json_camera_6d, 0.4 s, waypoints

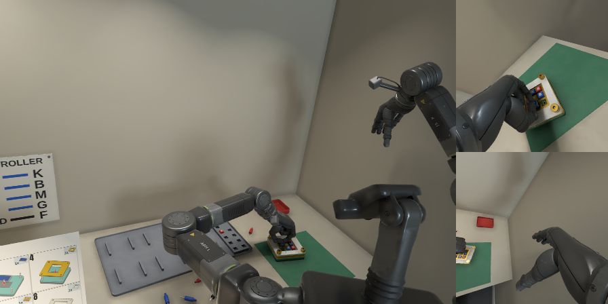R 465 -48 1008, -10 91 40, 14 -38 91, 96, tips 15 -12 123, 21 106 124, 4 106 125, -13 107 122, -28 104 102. L 197 329 1207, -3 92 40, -95 9 -29, 0, tips 17 -38 106, 19 -53 107, 6 -45 64, -10 -41 58, -21 -41 52. Base. Camera 1599, 10 -91 -39
{"right": {"position": [0.465, -0.048, 1.008], "rotation": [-0.985, -0.148, 0.091, 0.142, -0.381, 0.914], "gripper": 0.096, "thumb": [0.015, -0.012, 0.123], "index": [0.021, 0.106, 0.124], "middle": [0.004, 0.106, 0.125], "ring": [-0.013, 0.107, 0.122], "little": [-0.028, 0.104, 0.102]}, "left": {"position": [0.197, 0.329, 1.207], "rotation": [0.301, 0.386, -0.872, -0.953, 0.094, -0.288], "gripper": 0.000, "thumb": [0.017, -0.038, 0.106], "index": [0.019, -0.053, 0.107], "middle": [0.006, -0.045, 0.064], "ring": [-0.010, -0.041, 0.058], "little": [-0.021, -0.041, 0.052]}, "base": [0.000, 0.000, 0.000]}

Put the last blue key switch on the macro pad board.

{"right": {"position": [0.465, -0.048, 1.008], "rotation": [-0.985, -0.149, 0.091, 0.141, -0.380, 0.914], "gripper": 0.096, "thumb": [0.015, -0.012, 0.123], "index": [0.021, 0.106, 0.124], "middle": [0.004, 0.106, 0.125], "ring": [-0.013, 0.107, 0.122], "little": [-0.028, 0.104, 0.102]}, "left": {"position": [0.196, 0.337, 1.209], "rotation": [0.321, 0.352, -0.879, -0.947, 0.102, -0.305], "gripper": 0.000, "thumb": [0.018, -0.041, 0.105], "index": [0.020, -0.050, 0.106], "middle": [0.006, -0.045, 0.064], "ring": [-0.010, -0.041, 0.058], "little": [-0.021, -0.041, 0.052]}, "base": [0.000, 0.000, 0.000]}
